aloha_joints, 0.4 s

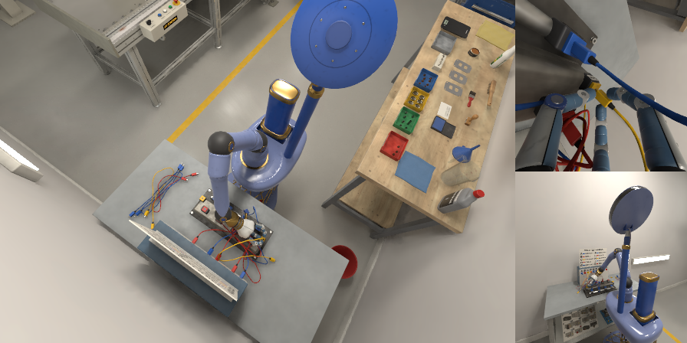R joints 15 35 31 120 57 42 -134, 415 271 115, -12 77 -63, -8 62 78, 21, tips 0 -18 146, 16 9 146, -16 9 146. Torso joints 559. Base. Camera 592 259 1315, -35 -15 -92, -54 84 7
[0.254, 0.610, 0.542, 2.099, 0.989, 0.728, -2.341, 0.14, 0.000, -0.018, 0.146, 0.016, 0.009, 0.146, -0.016, 0.009, 0.146, 0.559, 0.000, 0.000, 0.000]

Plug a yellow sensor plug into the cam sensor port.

[0.150, 0.503, 0.499, 2.083, 0.891, 0.707, -2.148, 0.15, 0.000, -0.019, 0.146, 0.016, 0.009, 0.146, -0.017, 0.009, 0.146, 0.559, 0.000, 0.000, 0.000]
